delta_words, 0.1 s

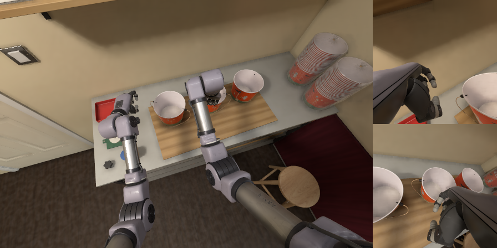R 84 642 387, -20 92 -33, 43 39 81, 9, tips 15 29 109, 22 63 110, 5 44 74, -11 40 66, -27 37 59. L -244 641 411, 19 86 47, 17 44 -88, 9, tips 15 -30 109, 22 -64 109, 5 -44 74, -11 -40 66, -27 -37 59. Base. Camera 859, 0 91 42, 100 0 0

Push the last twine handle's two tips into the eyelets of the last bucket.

R right 3 up 2 near 8 tipaway 0 close 1t500500500i500500500m500500500r500500500l500500500 L right 1 up 1 near 8 tipaway 0 close 1t500500500i501499500m500500499r500500500l499500499 B500500500
